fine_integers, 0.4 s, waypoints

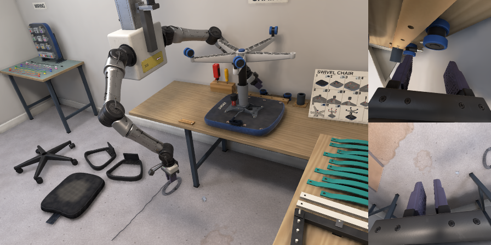R 436 -436 631, -1 0 -100, -94 33 1, 18. L 566 564 737, 67 24 -70, -35 94 -2, 59. Base. Camera 1197 -1262 1640, -51 68 -52, 84 53 -14
43559,-43556,63056,18131,-25574,-66,1774,56587,56382,73669,-4343,23180,1530,5854,0,0,0

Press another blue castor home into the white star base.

43579,-43515,63045,18132,-25575,-67,1774,55561,56902,73261,-3534,23218,1445,5854,0,-2,1
